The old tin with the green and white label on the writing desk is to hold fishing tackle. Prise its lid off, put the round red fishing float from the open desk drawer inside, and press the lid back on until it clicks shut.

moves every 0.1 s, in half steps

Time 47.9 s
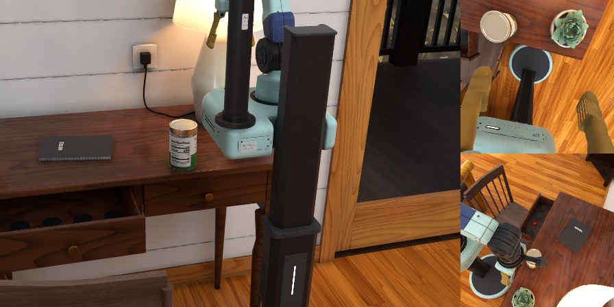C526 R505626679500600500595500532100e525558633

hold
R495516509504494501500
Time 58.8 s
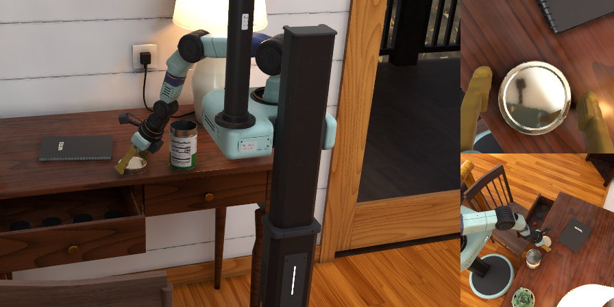C526 R437712667455586524547500588100e484615642

hold
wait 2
R497470495501498498500
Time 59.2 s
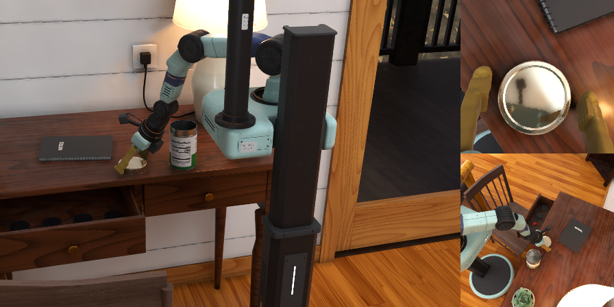C526 R437712667455586524547500588100e484615642

R492442487499496497460
R475440459497486495460
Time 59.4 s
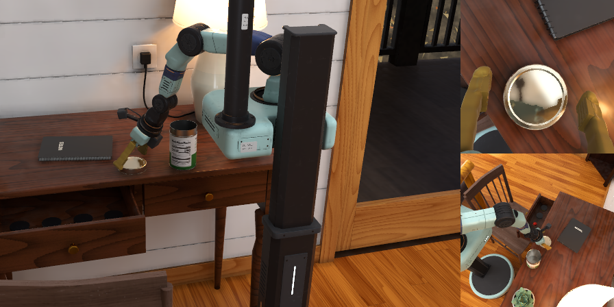C526 R436706665455586523546500589100e483609641

R458456426497478495460
R446468406499472497500
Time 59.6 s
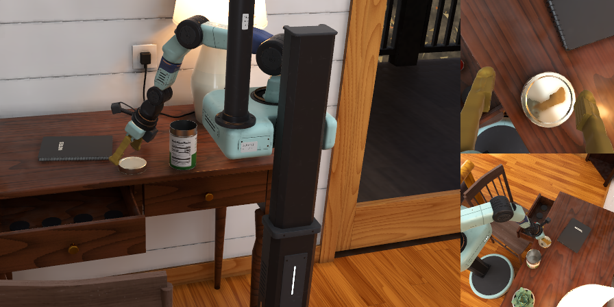C526 R432701659455587519539499592083e481605638

R442476398499470497460
R440480398497470497460
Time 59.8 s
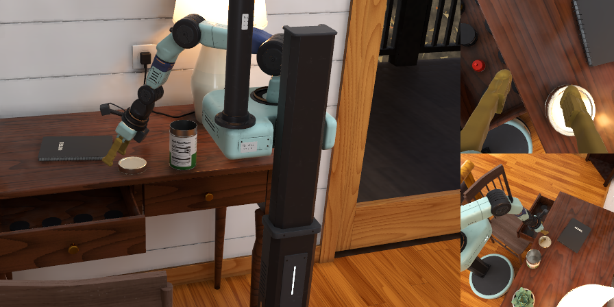C526 R427699649455588515529499596060e480604632

R440480396497470497460
R442480396499472497460
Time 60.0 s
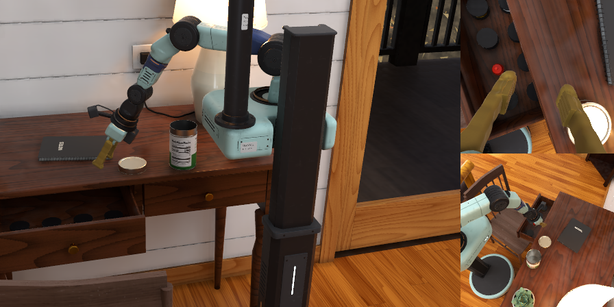C526 R421697639455589509519500598038e478604627

R445484399499476497500
R458492420499480497500
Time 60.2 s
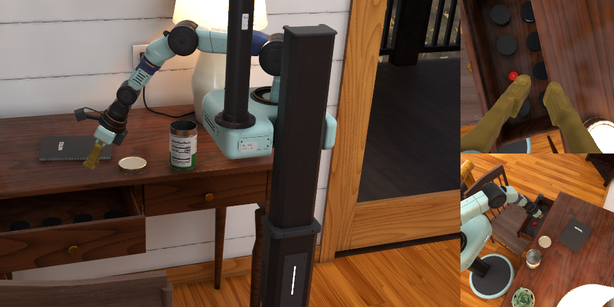C526 R415695629455589506511499599018e477606622

R472500443499486497500
R485502468499492497500
